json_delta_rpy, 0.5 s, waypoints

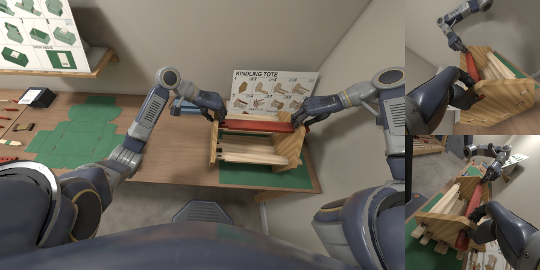R 442 -353 1129, 0 11 -99, 4 99 11, 12, tips 16 34 124, 26 60 125, 7 61 125, -10 42 56, -22 42 51. L 448 -28 1125, 0 -24 -97, 2 97 -24, 12, tips 15 -34 123, 23 -61 125, 8 -61 126, -10 -43 56, -22 -41 51. Base. Head 4 60. Camera 101 2 1603, 50 3 -87, 6 -100 0

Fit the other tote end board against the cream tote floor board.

{"right": {"position": {"x": -0.3, "y": 0.9, "z": -5.2}, "rotation": {"roll": -0.1, "pitch": 0.1, "yaw": 0.1}, "grip": 0.18, "thumb": {"thumb_x": -0.2, "thumb_y": -3.2, "thumb_z": 0.2}, "index": {"index_x": 0.2, "index_y": 3.3, "index_z": 0.1}, "middle": {"middle_x": -0.2, "middle_y": 3.3, "middle_z": 0.2}, "ring": {"ring_x": -0.1, "ring_y": 0.2, "ring_z": -0.3}, "little": {"little_x": 0.5, "little_y": -0.4, "little_z": 0.4}}, "left": {"position": {"x": 0.0, "y": 0.3, "z": -1.5}, "rotation": {"roll": 0.0, "pitch": 0.1, "yaw": 0.0}, "grip": 0.18, "thumb": {"thumb_x": 0.2, "thumb_y": 3.8, "thumb_z": 0.2}, "index": {"index_x": 0.2, "index_y": -3.8, "index_z": 0.5}, "middle": {"middle_x": 0.0, "middle_y": -2.8, "middle_z": 0.5}, "ring": {"ring_x": -0.2, "ring_y": 0.2, "ring_z": -0.2}, "little": {"little_x": 0.4, "little_y": 0.0, "little_z": -0.1}}, "base": {"forward": 0.1, "left": 0.1, "turn_left": 0.0}, "head": {"pan": -0.2, "tilt": -0.1}}
